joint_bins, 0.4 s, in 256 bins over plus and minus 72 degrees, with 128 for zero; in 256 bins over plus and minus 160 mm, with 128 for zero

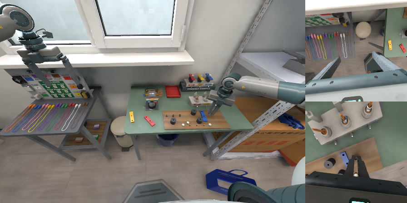R joints 89 71 -101 107 -94 78 -108, 529 -467 40, 0 0 -100, -59 -81 0, 13. L joints 110 53 -94 88 -79 102 -144, 626 394 293, 0 0 -100, 0 -100 0, 128. Torso joints 616. Base. Camera 136 -10 594, 70 -8 -71, -12 -99 0

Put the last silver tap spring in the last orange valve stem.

137 113 129 111 136 136 124 21 129 128 127 128 129 128 128 255 126 128 128 128
